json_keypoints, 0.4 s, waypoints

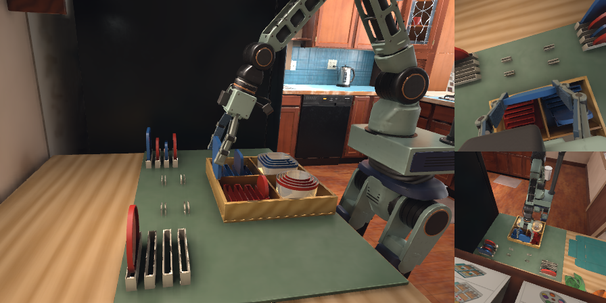R 587 16 142, 37 0 -93, 0 -100 0, 106. Base. Camera 718 786 408, -20 -93 -32, -98 19 4
{"arm": {"points": [542.8, 15.8, 253.2, 586.6, 78.9, 141.5, 587.0, -47.4, 141.7]}, "base": [0.0, 0.0, 0.000]}

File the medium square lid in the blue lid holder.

{"arm": {"points": [491.5, -66.0, 240.7, 535.4, -7.7, 129.1, 535.9, -124.3, 129.2]}}
